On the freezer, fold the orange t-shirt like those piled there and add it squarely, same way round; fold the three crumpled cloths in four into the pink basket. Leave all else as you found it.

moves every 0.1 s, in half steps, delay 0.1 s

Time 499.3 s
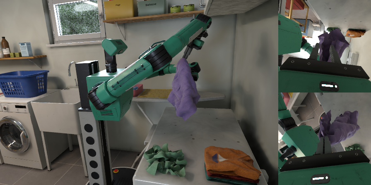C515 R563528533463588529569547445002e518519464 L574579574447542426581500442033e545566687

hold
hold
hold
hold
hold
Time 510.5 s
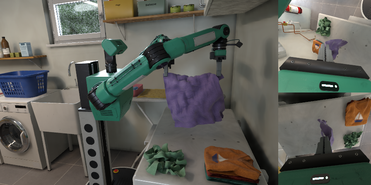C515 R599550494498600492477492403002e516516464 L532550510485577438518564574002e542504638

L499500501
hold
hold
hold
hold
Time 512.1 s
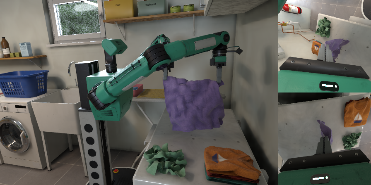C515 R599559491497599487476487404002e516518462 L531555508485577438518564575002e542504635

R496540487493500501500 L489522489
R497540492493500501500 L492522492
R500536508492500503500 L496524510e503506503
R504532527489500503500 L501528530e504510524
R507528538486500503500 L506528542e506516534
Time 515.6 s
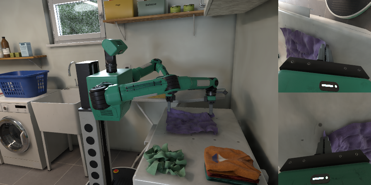C515 R615630557496599485477484404002e539562516 L547630581488586451520551584002e535555695

R503516525511500497500 L506518525514500497500
R503516525511500497500 L504518527514500497500
R503514523511500497500 L503516525511500497500
R500506514 L501510516507500499500
R496504504503500497500 L500502506504500499500
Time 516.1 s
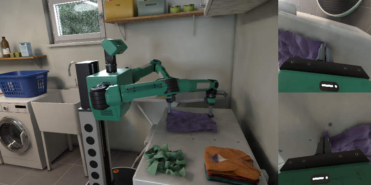C515 R617634563498600494476494403002e538567519 L548635588490591460522542588002e533557697

hold
hold
hold
R496502499
hold
L499500496
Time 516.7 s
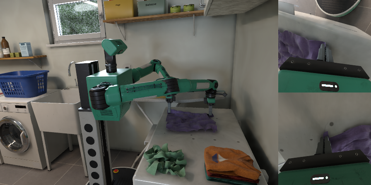C515 R617634564499600495476495403002e538566518 L548635589490591461522541589002e533557697

hold
hold
hold
R497492503503500500500 L499500501507500499500
R499482507506500500500 L500500503511500497500
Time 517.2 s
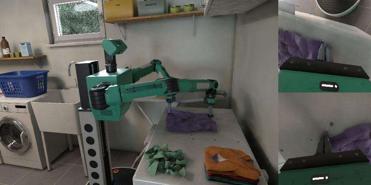C515 R617634564499600495476495403002e538566518 L548635588490591461522540589002e534557696

R500472508507500499500 L499502501516500496500
R499472507506500497500 L499502501516500496500
R496488501504500499500 L499502501511500497500
R494508494 L497502503507500499500
R494518492 L499502501507500499500
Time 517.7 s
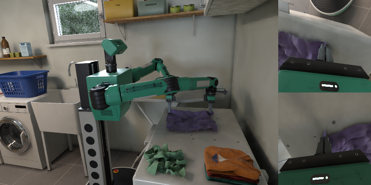C515 R617630566500600500476500403002e538564517 L549635589493595470523531592002e537554693

R494520492 L497502500507500499500
R494518492 L497502500507500499500
R496518490
R496518493 L499504501506500497500
R494522492
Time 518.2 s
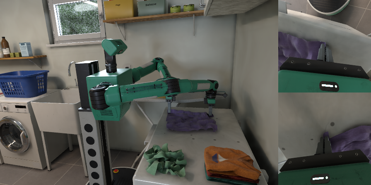C515 R617634564500600500476500403002e539566515 L549635589494596474523527594002e539553691

R496520493500500500500 L500502500506500500500
Le507492490
L499504499
hold
R497514497499500499510 L500502500500500500510
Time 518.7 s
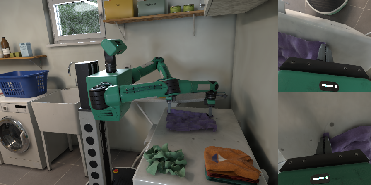C515 R617635563500600501476501403002e539567514 L549635589494597477523524594002e540551689

R497514500499500499508 L500504503504500499505
R499514504499500501515 L500504508511498497503e508504494
R500508508 L501498510514500497500
R500508511500500500515 L503500511514500497505
R499508513 L501498510513500496500
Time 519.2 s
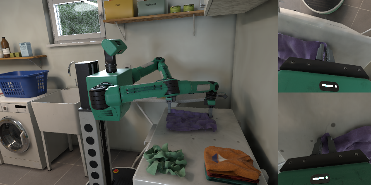C515 R617636565499600500476499403028e539568516 L549636591496599483523517596012e541551688

R499508510501500499509 L501498510513500496500
R499508513 L501500510514500497500
R499508513501498499510 L501500510514500497500
R496508518e496538518 L501500510513500496500e508494492
Re497556508 L501498510511500497500e508488483
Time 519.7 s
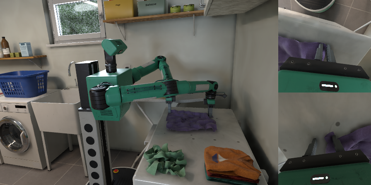C515 R618636568500600499477499403049e538570522 L550636594499600495524505597012e544549684

R497508503503502500500e496548504 L500498506508500497500
R499508496e499528504 L500498500504500499500
L497500500
hold
L499498499500500500503
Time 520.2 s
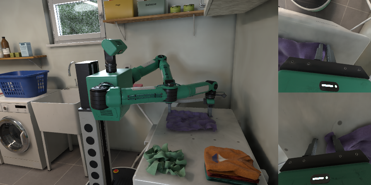C515 R618636569500600499476499403048e538577522 L550636596500600500524500597012e545547682

R499498499 L499490499
R499484499 L499476501500500500503
R497468500 L500466503
R494458500 L497462503500500500506
R492452483 L494456480
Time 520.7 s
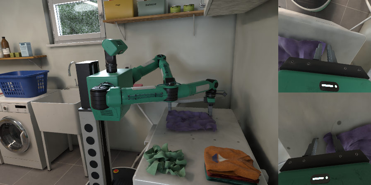C515 R618632569500600500476500403049e538576521 L551631596500600500524500597022e543545683

R486444460 L492448449500500500505
R480438441 L492442426e531454435
R477436435 L489440421500500500506e528450426
R476436439 L489440424500500500500
R477438443 L490442428500500500506
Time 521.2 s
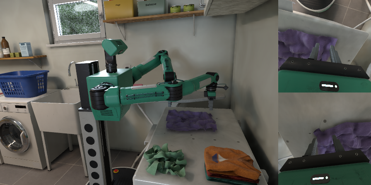C515 R615618557500600500476500403049e540569503 L549617582500600500524500597033e548536672

R477440443 L490442428
R479438442 L489442426500500500505
R477438441 L489440424
R477438441 L489442424500500500506e507462428
R477438441 L489442424
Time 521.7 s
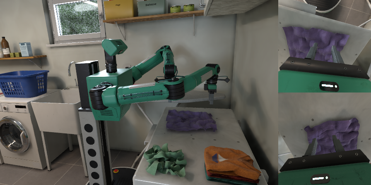C515 R609602543500600500476500403049e539561485 L546602563500600500524500597050e552526654

R477440441e484466450 L489442426
R484456456 L490458448
R492480480 L494480477
hold
L500500503
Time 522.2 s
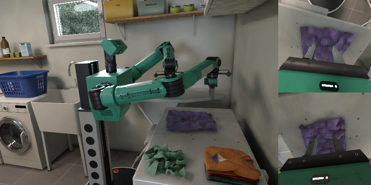C515 R606592532500600500477500403049e536554474 L544592550500600501524499597050e552518641

hold
hold
R497498497
R497498497
R497498497
